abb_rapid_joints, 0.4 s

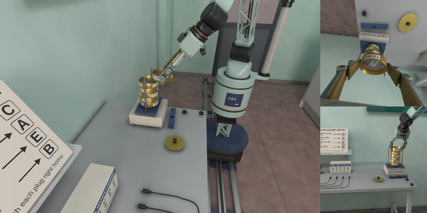R joints 26 19 115 125 -42 -73, 586 -477 306, -1 -61 -80, 100 -3 1, 105. Torso joints 35. Base. Camera 1485 -329 701, -82 -16 -55, -19 98 0
MoveAbsJ [25.9,19.1,115.4,125.2,-42.1,-73.2], vmax, fine, tool0;
g_MoveTo 104.8;
Set_torso [35.0];
Set_base [0.0,0.0,0.0];

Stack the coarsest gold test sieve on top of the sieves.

MoveAbsJ [29.2,19.1,116.0,123.9,-39.3,-76.0], vmax, fine, tool0;
g_MoveTo 92.0;
